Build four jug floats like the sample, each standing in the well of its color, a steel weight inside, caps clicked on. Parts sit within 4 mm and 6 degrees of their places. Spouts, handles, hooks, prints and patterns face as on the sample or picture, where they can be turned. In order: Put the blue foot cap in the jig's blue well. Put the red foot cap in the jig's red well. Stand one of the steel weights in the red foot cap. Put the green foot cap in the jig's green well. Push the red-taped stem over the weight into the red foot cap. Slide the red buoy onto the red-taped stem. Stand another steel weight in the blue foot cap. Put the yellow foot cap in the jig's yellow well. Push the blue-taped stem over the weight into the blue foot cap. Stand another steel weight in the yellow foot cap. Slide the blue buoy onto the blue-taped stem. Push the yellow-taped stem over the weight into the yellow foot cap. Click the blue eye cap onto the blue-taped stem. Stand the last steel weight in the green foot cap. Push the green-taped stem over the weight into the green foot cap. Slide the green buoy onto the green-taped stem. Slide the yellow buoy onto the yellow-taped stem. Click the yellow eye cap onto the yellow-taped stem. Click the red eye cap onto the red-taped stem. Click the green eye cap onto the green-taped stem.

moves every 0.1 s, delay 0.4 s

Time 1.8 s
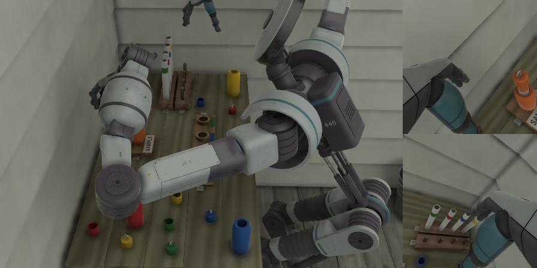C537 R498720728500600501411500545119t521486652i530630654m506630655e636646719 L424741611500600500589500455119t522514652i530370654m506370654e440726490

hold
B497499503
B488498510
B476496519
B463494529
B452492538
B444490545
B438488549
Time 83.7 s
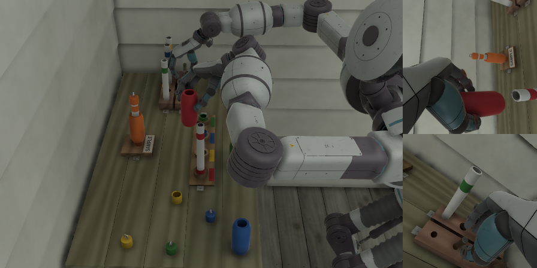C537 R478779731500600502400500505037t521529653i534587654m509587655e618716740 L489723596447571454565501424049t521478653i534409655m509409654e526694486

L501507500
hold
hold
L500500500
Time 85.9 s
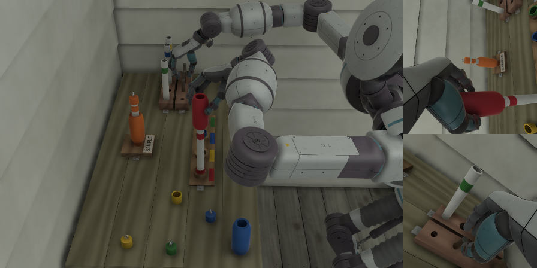C537 R479779732500600502400500505026t521535653i533581655m509581654e618716740 L496731599448573455566500425049t522478653i534409655m509409654e524698490

L499539500e497521498
L500543500e497523499
L500545499e497525499
L501545500e498524501
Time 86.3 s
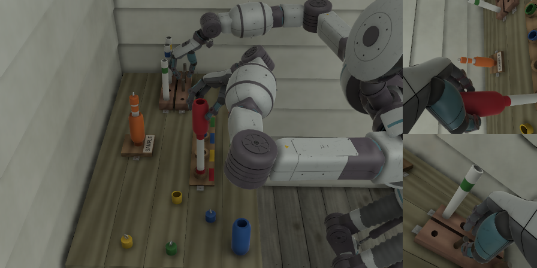C537 R479779732500600502400500505026t521535653i533581655m509581654e618716740 L496738599448573455566500425049t522478653i534409655m509409654e524700490

L500545500e498526499
L500542501e499523502
L501541499e499524501
L500531500e500517501
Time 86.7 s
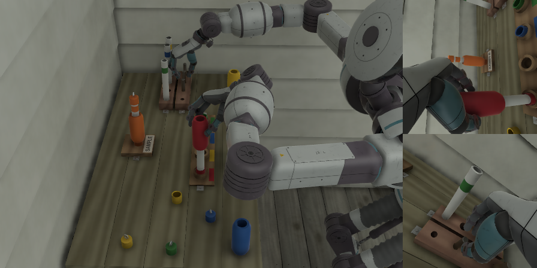C537 R479779731500600502400500505026t521535653i533581655m509581654e618716740 L496756599448573455566500425049t522478653i534409655m509409654e523709490

L501524500e500514500
L500513501e500507500
L500506500
hold
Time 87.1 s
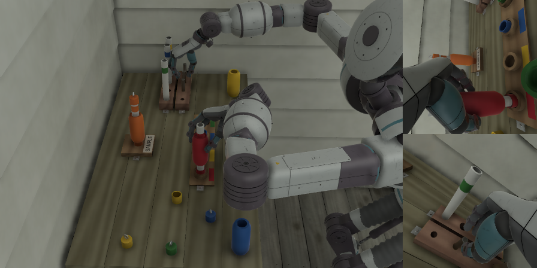C537 R479779731500600502400500505026t521535653i533581655m509581654e618716740 L496773599448573455566500425049t522478653i534409655m509409654e522719490

hold
R500505500t500503500i500495499m500497500 L500500500t500492499i500504499m500503499
R500510500t500505500i500494499m500495500 Lt499500500i500501500m500501500
R500518500499500500500i500494500 Lt500501500i500499500m500499500
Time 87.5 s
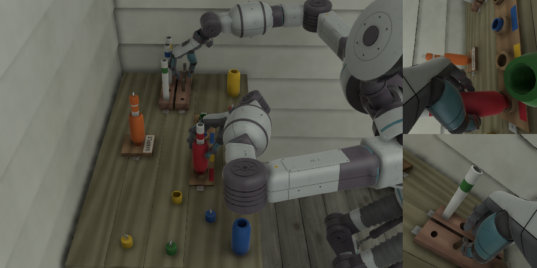C537 R479779731500600502400500505026t521535653i533581655m509581654e618716740 L496778599448573455566500425049t522478653i534409655m509409654e522723490

R500522500t500504500i500496500m500495500 L500499500
R500522500t500504500i500496500m500495500 Lt501500500i500499500m500499500
R500517500i500495500m500495500 Lt500501500i500498500m500499500
R500509500t500504500i500495500m500495500 Lt500505500i500494500m500494500
Rt500499500i500495500m499500500 L500500500t500508500i500490500m500491500
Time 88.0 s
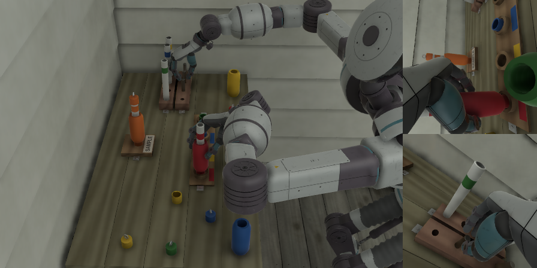C537 R479783731500600501400500505017t522539653i533576654m509577654e618716740 L496778599448573455566500425051t521480653i534408655m509408654e522723490

Rt500504499i500499499m500499499 Lt500509500i500489500m500489500
Rt501509497i499498498m500497498 Lt500505500
Rt501511497i499497498m500496498
Rt501508498i499497499
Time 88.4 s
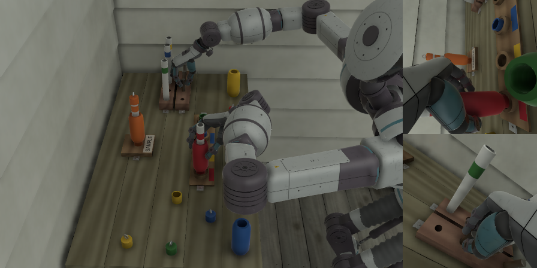C537 R479790731500600501400500505008t522542653i534571655m509571654e617717740 L496778599448573455566500425056t521482653i534405655m509406655e522723490

R500499500i499496499 L500499500
R500495500t500507498 L500494500
R500487500t500508498i499495499m500496499 L500486500
R500473500 L500473500
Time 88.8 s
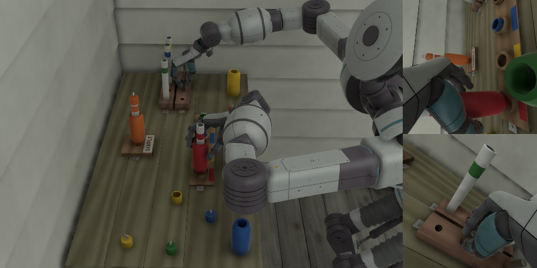C537 R479790731500600501400500505006t522544653i534570654m509571654e617718740 L496778599448573455566500425074t521489653i534395655m509395655e522723490

R502462499t501509497i499495498m500495498e504497500 L501462500e500478498
R507458497t501510497i499495498 L501452500e501471499
R513463494t501511497i499494498m499494498 L500448500e502469499
R521474489 L500452500e502474500
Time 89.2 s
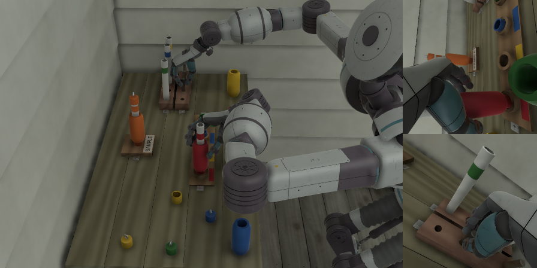C537 R479788732500600501400500505006t522544653i533570655m509571654e618717740 L496775599448573455566500425074t521490653i534394655m509395655e522722490

R528487483 L499462499e502481499
R528496471 L495476495502499499500e503490493
R523497459 L488486489504498498500e505496486
R519501449 L478504480506497497500e507509475
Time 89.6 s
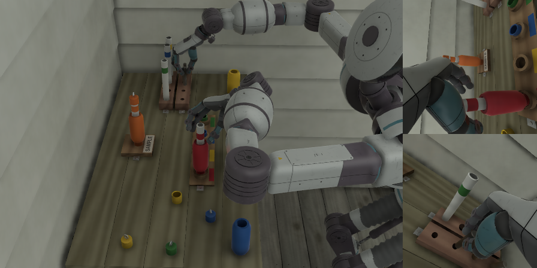C537 R481772730500600501400500505006t522544653i533570654m509571654e621715740 L496757599448573455565500424074t521490653i534394655m509395655e523711490

R514499444e499498500 L468514474509495496500
R511501442e491499499 L461522472512493493500
R509501443e486498498 L458523472515492492500
R507499443e482495498 L463519469515492492500
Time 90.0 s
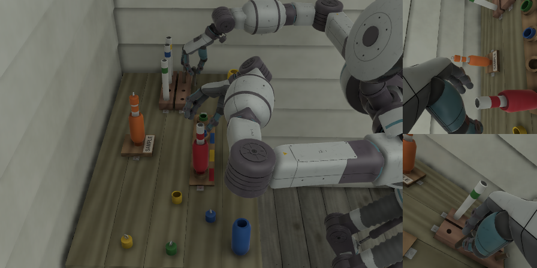C537 R492769719499600501400499505006t522544653i534570655m509570654e630717742 L494746597450575456567501425074t521490653i534394655m509395655e524706487

R508501443e479495496 L474521464515492492500
R508501442e475495495 L488521462515491492500
R507502443e472494493 L498524462514491491500
R505506446e469494491 L502532469513491490500
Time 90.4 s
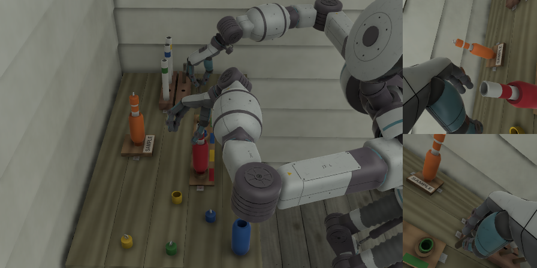C537 R496769695499600501400499505006t522544653i534570655m509570654e628716741 L479753588461585465573506432074t521490653i534394655m509395655e527716474

R503510450e468495491 L502541477513491490500
R501516460 L501549485512491490500
R498518471 L500550490511491490500e513528488
R498517483 L500544494508493492500e509524494
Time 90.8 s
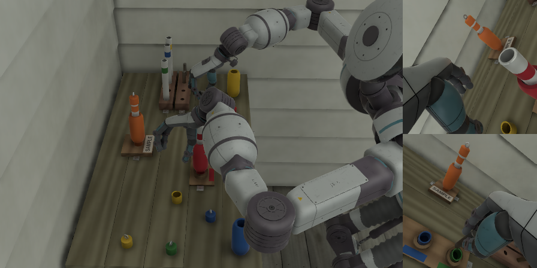C537 R498770672499600501400499505006t522544653i534570655m509570654e618714740 L473763573477595479582508444074t521490653i534394655m509395655e535726458

R499511493 L499534497505495495500e506518497
R501506498 L500525499504497497500e504513499
L500518499503498498500
L500510499
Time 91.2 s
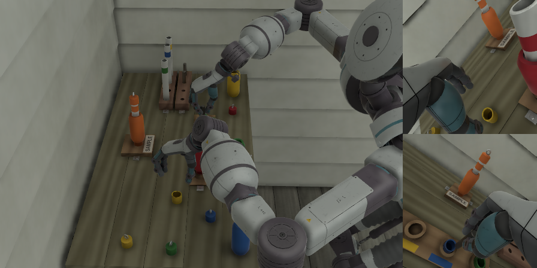C537 R498775654500600501400499505006t522544653i534570655m509570654e606712736 L474781567494600494590503456074t521490653i534394655m509395655e542738450

hold
L500500500
hold
Lt500496500i500501500m500502500
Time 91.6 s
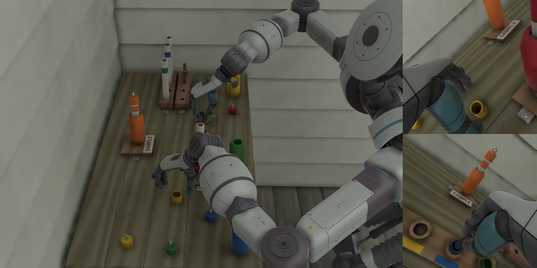C537 R498779652499600500400499505006t522544653i534570655m509570654e604713735 L474793566500600500592500461074t521490653i534394655m509395655e544744448

R499500501 Lt500492500i500504500m500505500
R498501501 L500501500t500489500i500508500m500508500
R498503501 Lt500490500i500510500m500510500
R499504501 Lt500497500i500510500m500505500
R500507501 Lt500498500i500505500m500505500
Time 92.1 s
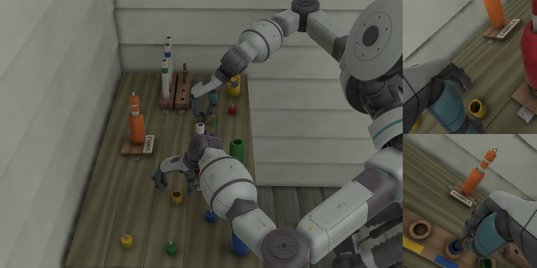C537 R498779652499600500400499505006t522544653i534570655m509570654e604713735 L474794566500600500592500461072t521488653i534395655m509396655e544744448

R500511500 Lt500498500i500503500
R500514500 Lt500501500i500502500m500501500
R500515500 Lt500497499i500504499m500502499
R500513500 Lt500499500i500501500m500501500
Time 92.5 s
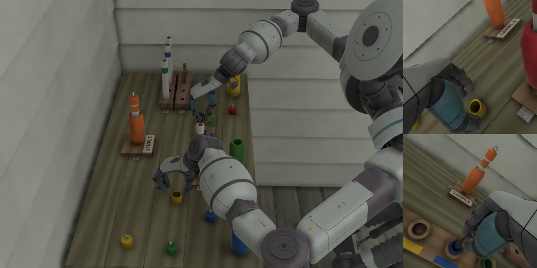C537 R497780653499600500400499505006t522544653i534570655m509570654e604713735 L474794566500600500592500461052t521478653i534406655m509405655e544744448

R500510500
R500505500 Lt500495500i500502500m500503500
Lt500499500i500499500m501500500
hold
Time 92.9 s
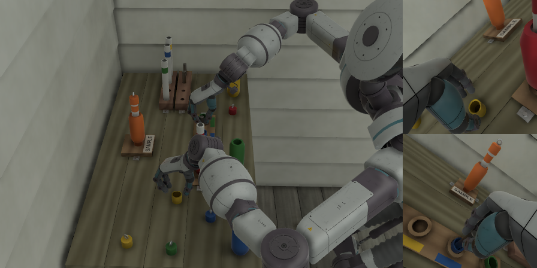C537 R497786653500600500400499505006t522544653i534570655m509570654e603715735 L474794566500600500592500461047t521476653i534410654m509408654e544744448

Li500498500m500499500
Rt500508497i499496498m500496498 Lt500500501i500503500m500502500
R500501500t500503499i500499499m500499499 L500503500t500496500i500506500m500505500
R500500500t500499500i500501500m500501500 L500506500
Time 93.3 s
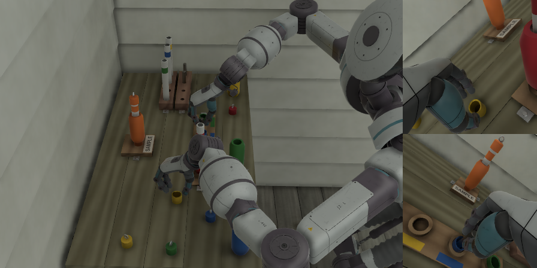C537 R497788653499600500400499505005t522544653i534570655m509570654e603715735 L474794566500600500592500461044t522474653i534410655m509409654e544744448

L500510500t500495500i500506500m500505500
Rt500499500i500501500m500501500 L500513500t500496500i500506500m500505500
Rt500499500i500501500m500501500 L500513500i500506500m500505500
Rt500497500i500503500m500503500 L500510500t500496500i500506500m500505500
Rt500493500i500509500m500509500 Lt500501500i500501500m500505500
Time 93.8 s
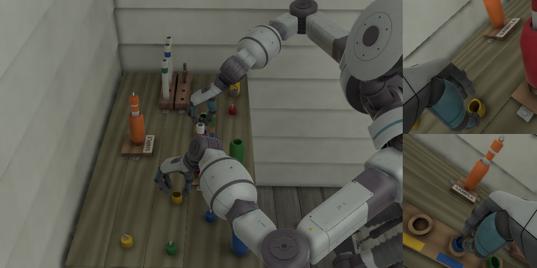C537 R497788653499600500400499505007t522543653i534570654m509571654e603715735 L474795566500600500592500461038t522472653i534414655m509413654e544745448

Rt500493500i500512500m500511500 L500503500m500505500
Rt500496500i500507500m500507500 Lt500497499i499503499m500500499
Ri500502500m500502500 Lt500492499i499505499m500501499
Rm500499500 Lt501488498i499506499m499502499
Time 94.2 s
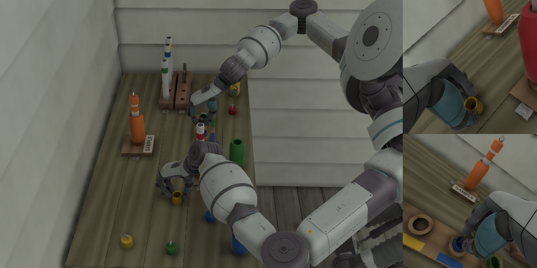C537 R497788653499600500400499505011t521541653i534572654m509573654e603715735 L474800566500600500592500461029t522469653i534420655m509419654e545747448

Lt501488498i499506499m499503499
Li499507498m500504499
R500497500t500496500i500504500m500504500 L500498500
R500492500t500492500i500507500m500507500 L500493500
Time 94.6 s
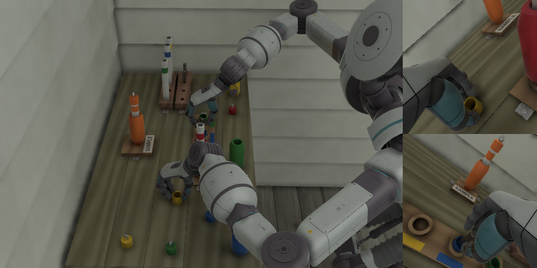C537 R497788653499600500400499505027t521535653i534582654m509582654e603715735 L474800566500600500592500461028t521469653i534421655m509421654e545748448

R500484500t500491500i500508500m500508500e501498500 L498483503
R500475500e503496501 L496472508500501500500e491484506
R500472504 L491464516
R497473511 L484461526500502500500
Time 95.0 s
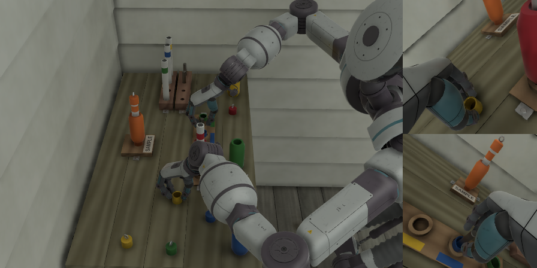C537 R497787653499600500400499505027t521535653i534582654m509582654e603715735 L474800566500600500592500461027t521468653i534421655m509421654e545748448

R494479524 L480466535500503500500
R489479536 L476468541499503500500e473483540
R486478546 L478472544499503500500e474483543
R486479550 L481474547500503500500e476486545
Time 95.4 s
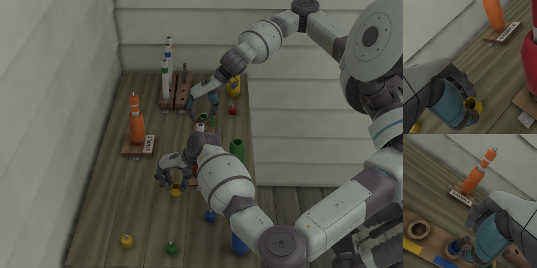C537 R497778653499600500400499505044t521526653i534590654m509590654e604713736 L472790569500600500592500460027t521468653i534421655m509421654e541742451

R487480551 L488480549500503501500e480490543
R488481551 L498486551500503501500e482491543
R489481552 L511492550500503501500e486495538
R490481552 L525497547501503501500e490500531
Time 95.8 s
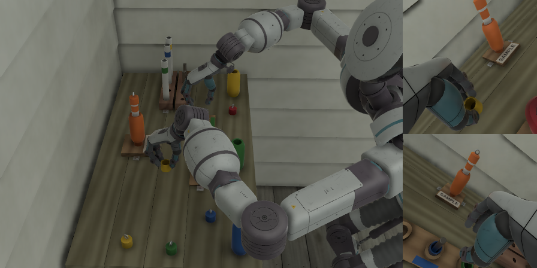C537 R494769667500600500400500505044t521526653i534590654m509590654e611711738 L464776585501600500590499456027t521468653i534421655m509421654e531736467

R491480552 L536500540501503501500e494501522
R491480551 L544500533501503500500e496501516
R490480551 L547503526500503500500e497503512
R487481550 L548508522500503500500e498506510
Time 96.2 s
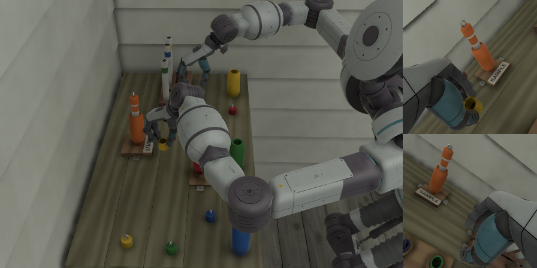C537 R489761688500600500400500505044t521526653i534590654m509590654e618712740 L463770606500600499588499452027t521468653i534421655m509421654e524732485

R482481549 L542518517e500512507
R477481547 L533530513500502499500e501517506
R472481545 L522537508500502499500e502520503
R468482542 L512535504
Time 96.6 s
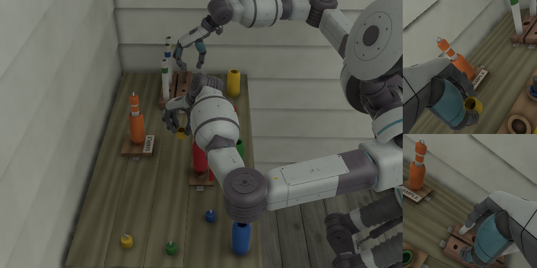C537 R486753710500600500400500505044t521526653i534590654m509590654e622712740 L480770620500600500586500449027t521468653i534421655m509421654e522733492

R466484539 L505527501500501500500
R466489537 L501519501
R471498532e469498488 L501512501
R478509524e477502491 L500505500
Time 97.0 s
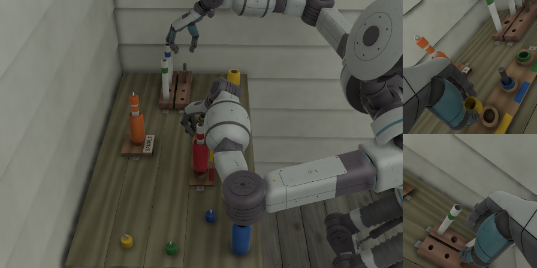C537 R478745730500600500400500505044t521526653i534590654m509590654e616709739 L495781625499600500584500446027t521468653i534421655m509421654e523739495

R486517515e487504494
R494516507
R498510501
R499501500
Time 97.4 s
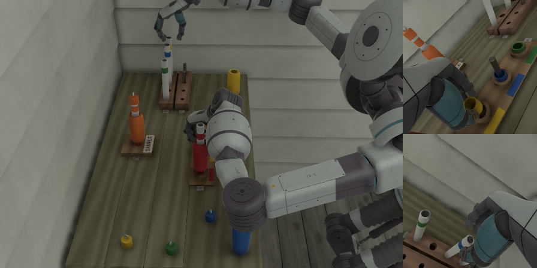C537 R465740746501600500400501505044t521526653i534590654m509590654e602705734 L496790626500600500584500445027t521468653i534421655m509421654e524744495

hold
hold
hold
hold
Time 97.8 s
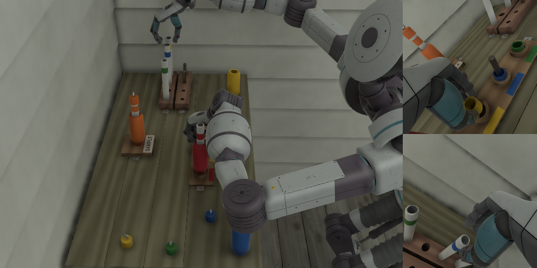C537 R462746750500600500400500505044t521526653i534590654m509590654e598707733 L496790625499600500584500445027t521468653i534421655m509421654e523745495

L500503500
L500505500
L500507500499500500500
L500508500
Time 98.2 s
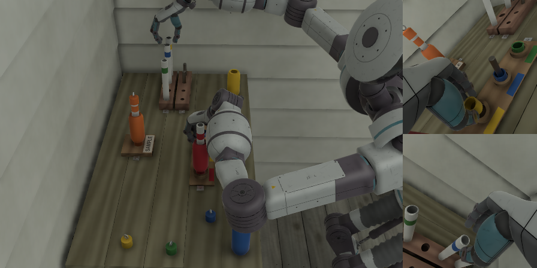C537 R462746750500600501400500505044t521526653i534590654m509590654e598707733 L496790625499600500584500445027t521468653i534421655m509421654e524745495

L500507501
L500506500
L500506500
L500508500
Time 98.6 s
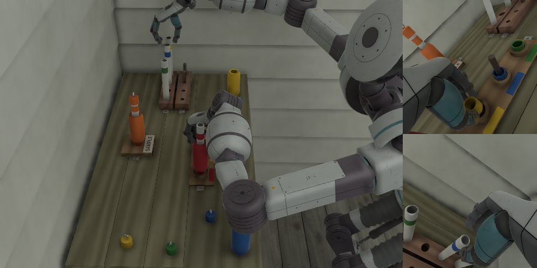C537 R462746750500600501400500505044t521526653i534590654m509590654e598707733 L496792625499600500584500445027t521468653i534421655m509421654e524746495

L500510500
L500511500
L500507500
hold
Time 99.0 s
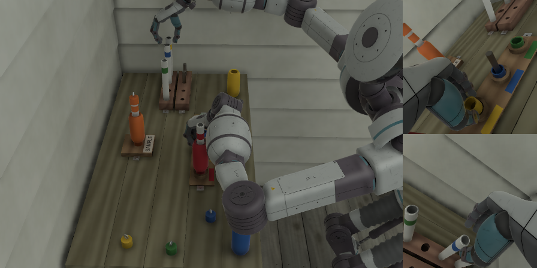C537 R462746750500600501400500505044t521526653i534590654m509590654e598707733 L496794625500600499584500445027t521468653i534421655m509421654e524748495

hold
hold
R500508500t500502500i500499500m500499500 L500501500t501491498i500505499m500502499
R500517500t500505500i500496500m500495500 Lt500497500i500502500m500501500
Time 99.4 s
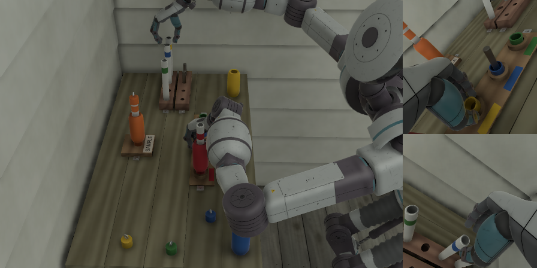C537 R462746750500600501400500505044t521526653i534590654m509590654e598707733 L496798626499600499584500445027t521468653i534422655m509421654e524750495

R500530500t500505500 Lt500501500i500499500m500499500
R500540500t500504500i500496500m500495500
R500547500t500504500i500496500m500495500 Li500498500m500499500
R500545501i500496500m500495500 Lt501500500m500499500
